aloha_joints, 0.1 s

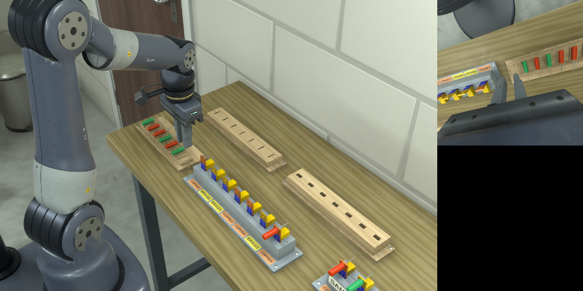R joints -17 18 101 0 62 22, 405 108 84, 0 -1 -100, 8 100 -1, 17. Torso joints 463. Base. Camera -112 -703 827, 47 62 -62, 77 -63 -4
[-0.304, 0.306, 1.763, -0.003, 1.079, 0.387, 0.15, 0.463, 0.000, 0.000, 0.000]

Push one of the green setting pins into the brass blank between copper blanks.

[-0.380, 0.374, 1.741, 0.005, 1.028, 0.460, 0.15, 0.463, 0.000, 0.000, 0.000]
